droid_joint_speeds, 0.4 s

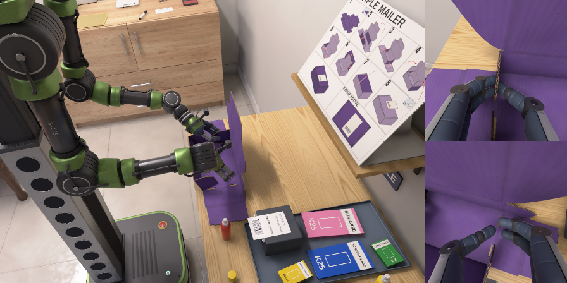R joints 1 -11 103 46 -82 58, 469 -131 80, 46 13 -88, 29 -96 2, 6, tips 0 -9 138, 12 13 142, -12 15 143. L joints -9 -17 93 59 -44 45, 483 101 42, 73 -5 -68, -7 -100 0, 0, tips 0 7 145, 12 -7 145, -12 -7 147. Torso joints 741. Base. Camera 328 -877 945, 10 72 -68, 98 -20 -8

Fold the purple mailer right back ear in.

[0.58, 0.39, -0.47, 0.28, -0.72, -0.64, 0.67, 0.000, 0.000, 0.000, 0.000, 0.000, 0.000, 0.000, 0.000, 0.000, 0.00, 0.02, -0.05, -0.04, -0.02, 0.07, 1.00, 0.000, 0.000, 0.000, 0.000, 0.000, 0.000, 0.000, 0.000, 0.000, 0.000, 0.000, 0.000, 0.000]
